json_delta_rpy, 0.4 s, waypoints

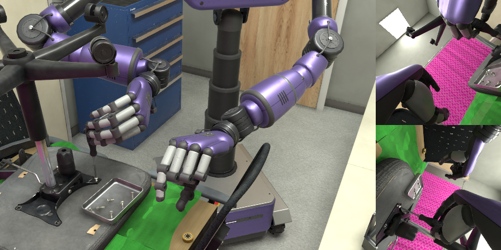R 538 -649 915, 19 -95 -23, 98 18 6, 26, tips 25 55 218, 36 106 219, 7 108 219, -21 102 213, -48 106 191. L 811 -475 846, 55 -51 -66, -27 64 -72, 45, tips 27 -33 218, 27 -132 220, 11 -76 130, -17 -70 116, -37 -68 104. Camera 1647 -705 1605, -81 26 -52, 29 96 2

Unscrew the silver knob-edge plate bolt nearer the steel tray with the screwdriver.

{"right": {"position": {"x": 0.9, "y": 0.8, "z": -2.6}, "rotation": {"roll": 0.3, "pitch": 0.1, "yaw": 0.5}, "grip": 0.07, "thumb": {"thumb_x": 4.0, "thumb_y": 27.7, "thumb_z": -9.1}, "index": {"index_x": -0.8, "index_y": -18.8, "index_z": -6.6}, "middle": {"middle_x": 0.1, "middle_y": -9.1, "middle_z": -4.4}, "ring": {"ring_x": 0.0, "ring_y": 0.1, "ring_z": 0.0}, "little": {"little_x": -0.8, "little_y": 0.4, "little_z": 0.0}}, "left": {"position": {"x": 0.7, "y": 0.0, "z": -0.3}, "thumb": {"thumb_x": 0.0, "thumb_y": 0.1, "thumb_z": 0.0}, "index": {"index_x": -0.2, "index_y": 0.5, "index_z": 0.0}, "middle": {"middle_x": 0.0, "middle_y": -0.1, "middle_z": -0.4}, "ring": {"ring_x": -0.2, "ring_y": -0.8, "ring_z": -0.4}, "little": {"little_x": 0.2, "little_y": -1.0, "little_z": -1.3}}}
